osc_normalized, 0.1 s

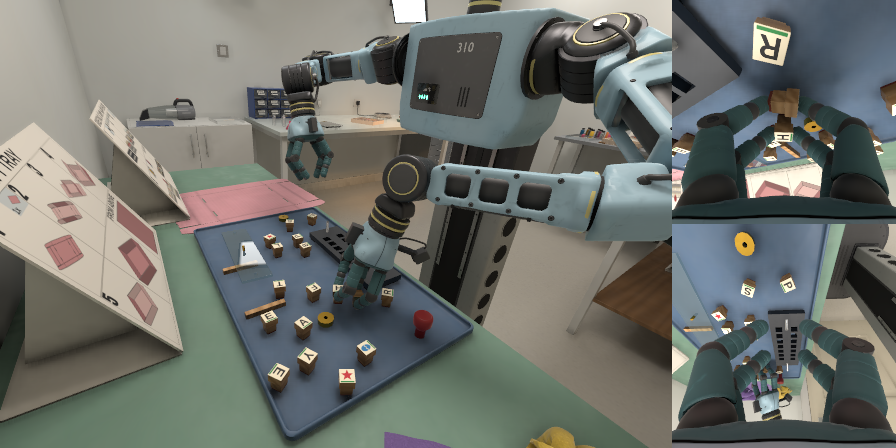R 334 -180 152, 0 34 -94, -100 0 0, 30, tips 19 -23 131, 19 23 131, -19 23 131, -19 -23 131. L 419 134 39, 30 -17 -94, 50 87 1, 22, tips 18 18 130, 19 -19 130, -19 -15 129, -19 15 130. Base. Camera 671 471 374, -49 -75 -44, -85 52 6

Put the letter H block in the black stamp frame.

[0.000, 0.000, 0.000, 0.000, 0.000, 0.000, 0.47, 0.000, 0.000, 0.000, 0.000, 0.000, 0.000, 0.000, 0.000, 0.000, 0.000, 0.000, 0.000, 0.003, -0.037, 0.088, 0.000, 0.000, 0.000, 0.88, 0.000, 0.000, 0.000, 0.000, 0.000, 0.000, 0.000, 0.000, 0.000, 0.000, 0.000, 0.000, 0.000, 0.000, 0.000]
